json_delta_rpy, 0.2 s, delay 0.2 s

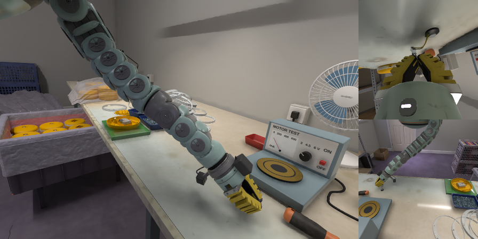R 167 -514 45, -17 -75 -64, 95 -29 9, 0. Camera -183 -376 335, 94 13 -31, 16 -98 8

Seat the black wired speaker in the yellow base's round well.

{"arm": {"position": {"x": 0.3, "y": -0.4, "z": 7.7}}}
